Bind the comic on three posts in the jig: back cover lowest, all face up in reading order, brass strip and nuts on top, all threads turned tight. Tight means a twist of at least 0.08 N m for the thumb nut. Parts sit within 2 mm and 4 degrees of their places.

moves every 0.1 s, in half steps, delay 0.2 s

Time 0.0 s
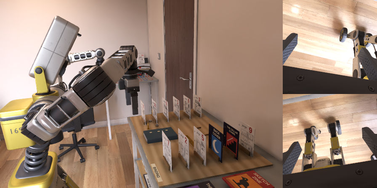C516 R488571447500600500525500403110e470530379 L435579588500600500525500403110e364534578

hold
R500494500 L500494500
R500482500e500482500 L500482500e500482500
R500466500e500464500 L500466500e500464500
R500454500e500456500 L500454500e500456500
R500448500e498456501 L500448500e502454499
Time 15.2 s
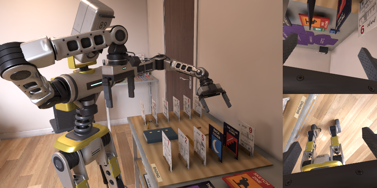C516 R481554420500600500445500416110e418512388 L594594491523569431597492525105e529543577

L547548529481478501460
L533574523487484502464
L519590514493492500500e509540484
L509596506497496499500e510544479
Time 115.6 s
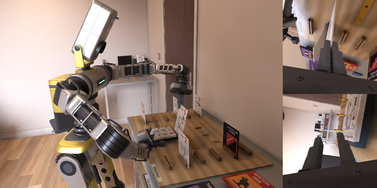C516 R508624502526500597542590489026e473580395 L546597518479585451595529509002e506555597

R491480487505502472500 L443500534488510535500
R491480487503504473500 L446500530490510534500
R492478491503504473500 L449498528490510531500
R493478497505502475500 L460498523494508526500
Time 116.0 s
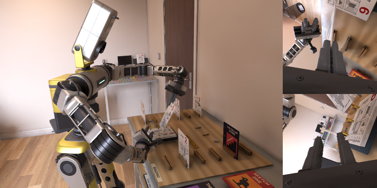C516 R506619499527491596560579491026e469581392 L534597526454571447585553499002e503559602

R497480507504502478500 L470498516495506518500
R503486522501502487500e511506512 L484500509497504509500
R508490533
R508494533
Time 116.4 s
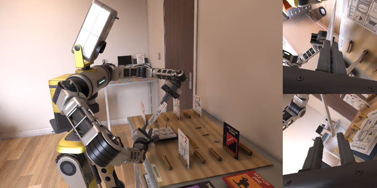C516 R505615499527484595572568491026e468583392 L526596530441561447575566492002e501561603

R507496524
R504498512500500500500
hold
R501500502
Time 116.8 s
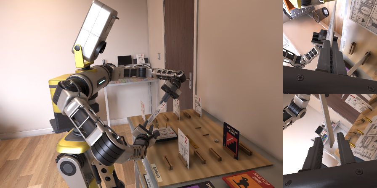C516 R507613506527484595574567491026e471585396 L525596531440559447574567491002e501561603

R500500500500500500474
hold
hold
hold
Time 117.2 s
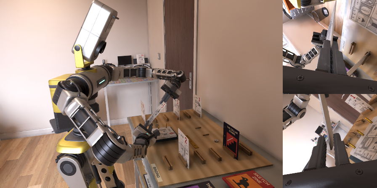C516 R507614506527484595574567491002e471585396 L525596531440559447574567491002e501561603

hold
hold
L500500500500500500524
hold
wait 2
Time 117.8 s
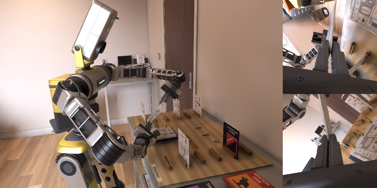C516 R507614506527484595574567491001e471585396 L525596531440559447574567491026e501561603

L504496502
L511490509
R502502503501500504500 L519482516
R505506507499500516500 L525476522e507480495
R504510509498498526500 L521476527503502498500e503482498
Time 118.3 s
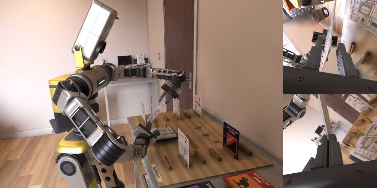C516 R507614506527484595573567491001e471585396 L527595532440559447574567491026e501560603

R505512511497498531500 L508484529509504492500e496486505
R508512512495498535500 L493496525513506486500e487482516
R506514513496498537500 L481508518515508483500e483484521
R505514511496498537500 L475514513516508481500e484492519
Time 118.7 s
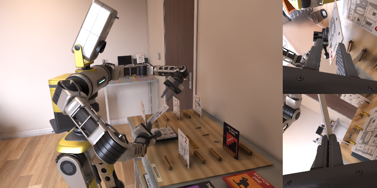C516 R508616508528491595559580490001e473583397 L530591538441564451576564492026e501556604

R506512513496498537500 L472512512515508483500
R506512513495500535500 L472514512515508483500
R505516511495500535500 L472516512516508484500
R505514511496498537500 L474512511513508484500
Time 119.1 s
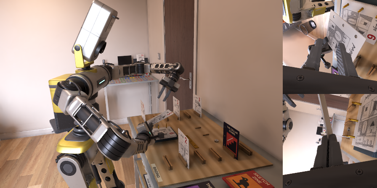C516 R509618510528501596537592489001e476581398 L525593541447575460583555494026e498555607

R505514511497498534500 L476512512511508485500
R504518509497498527500 L481510511511506488500
R502526506497498517500 L485508506509504492500
R502522503500500507500 L491504504505502494500
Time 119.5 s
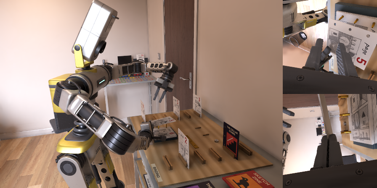C516 R511622513525512596509599485001e481577402 L519596544456586473590544494026e494553611

hold
R500502500500500500500 L500500500
hold
hold
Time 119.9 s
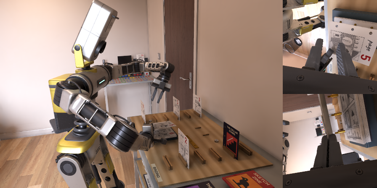C516 R511626514524514596503599485001e482578403 L517597544459588477591540494026e493553612

R499506498
R499512498
R500516500
R500516500
R500518500
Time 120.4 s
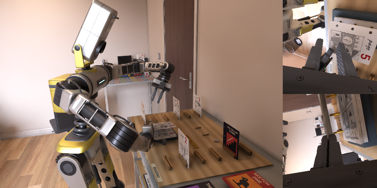C516 R511627514524514596503599485001e482579404 L517597544459588477591540494026e493553612

R500518500
R500518500
R500518500497500499500
R500512500
